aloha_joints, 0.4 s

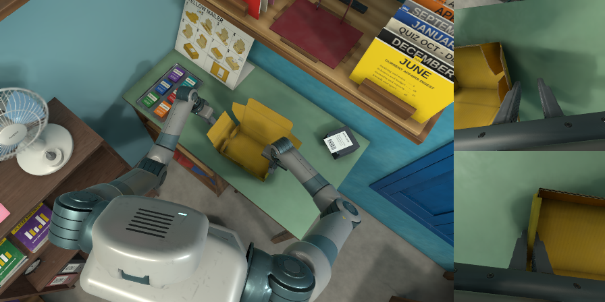R joints 39 29 -70 82 47 -76 68, 552 -193 22, 0 0 -100, 30 95 0, 9. L joints 27 1 -5 73 23 -93 -9, 653 134 93, 8 -35 -94, 28 91 -31, 34. Torso joints 923. Base. Camera 90 -107 1369, 33 10 -94, 30 -96 0
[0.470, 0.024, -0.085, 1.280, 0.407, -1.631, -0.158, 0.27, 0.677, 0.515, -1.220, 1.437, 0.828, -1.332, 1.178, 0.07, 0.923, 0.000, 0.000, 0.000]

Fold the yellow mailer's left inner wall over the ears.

[0.450, -0.057, -0.037, 1.298, 0.512, -1.673, -0.126, 0.39, 0.677, 0.513, -1.221, 1.432, 0.830, -1.332, 1.177, 0.05, 0.923, 0.000, 0.000, 0.000]
